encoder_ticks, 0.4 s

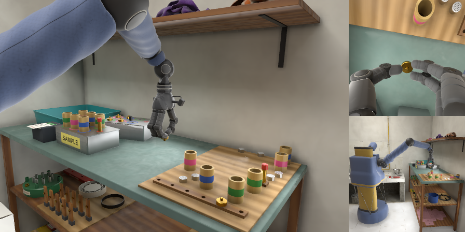R joints 19 130 -41 87 -75 37 -46, 328 -972 103, 0 -2 -100, -47 88 -2, 18, tips 0 -22 159, 15 19 160, -15 18 161. Torso joints 390. Base. Camera -522 -526 372, 85 -49 -19, -50 -87 2
2259,3527,1585,3036,1197,2468,1521,18,0,-22,159,15,19,160,-15,18,161,390,0,0,2048

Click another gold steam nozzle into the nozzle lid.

2111,3487,1722,2933,1185,2484,1453,3,0,-6,150,15,5,154,-15,6,154,391,0,0,2048
